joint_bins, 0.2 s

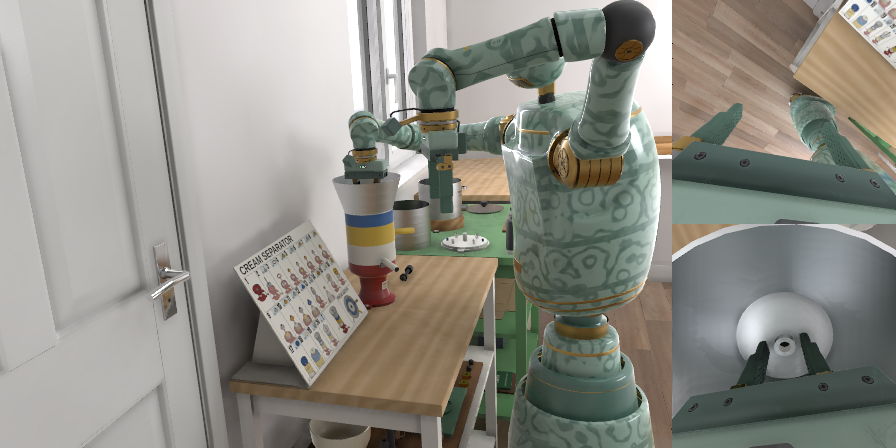R joints 92 50 -71 103 -139 130 114, 496 -263 285, 0 0 -100, 94 -34 0, 44. L joints 8 138 5 111 164 -91 45, 391 380 424, 0 0 -100, 0 -100 0, 110. Torso joints 288. Base. Camera 554 1473 662, 2 -97 -24, -100 0 -8

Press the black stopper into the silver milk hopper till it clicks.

134 128 127 127 129 133 125 101 128 128 128 128 128 128 128 255 128 128 128 128
